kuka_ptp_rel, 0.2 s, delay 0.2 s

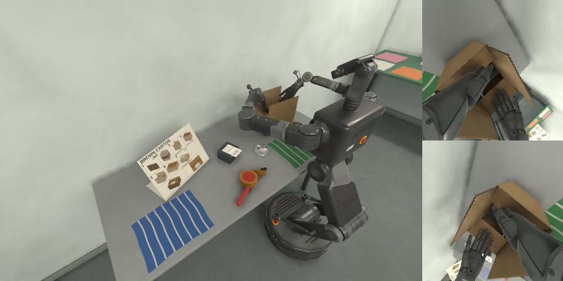R joints 62 50 -55 89 -80 63 -58, 554 -156 1065, 21 97 -11, 20 -15 -97, 29, tips 56 104 75, 27 143 97, 5 153 103, -17 145 97, -40 123 85. L joints 83 23 -87 75 110 -48 126, 564 -78 1063, 2 -99 -11, -22 -12 97, 30, tips 56 -104 74, 27 -144 97, 5 -154 101, -18 -145 97, -40 -123 85. Torso joints 348. Base. Camera -389 914 1876, 67 -33 -67, -50 -86 -8

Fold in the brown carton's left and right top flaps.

R: PTP_REL {A1 0.67, A2 0.26, A3 1.42, A4 -0.30, A5 2.27, A6 0.88, A7 0.18}
R: GRIP(30.5)
R: SET_middle({middle_x 0.0, middle_y -1.0, middle_z 0.7})
L: PTP_REL {A1 0.38, A2 0.82, A3 1.71, A4 0.60, A5 1.24, A6 -0.69, A7 0.08}
L: GRIP(31.1)
L: SET_middle({middle_x -0.2, middle_y 0.1, middle_z 1.2})
